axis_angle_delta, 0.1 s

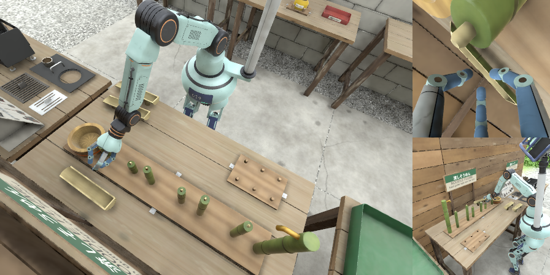R 640 -243 102, 75 -27 -60, 16 96 -23, 34, tips 0 -25 147, 22 13 147, -21 12 147. Base. Camera 828 215 891, -53 -9 -84, -34 94 11

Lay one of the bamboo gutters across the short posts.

position: 0.6 0.0 -0.3; rotation: -0.63 0.24 0.74 12.8; thumb: 0.0 0.0 0.0; index: 0.0 0.0 0.1; middle: 0.0 0.0 0.0
base: 0.0 0.0 0.0
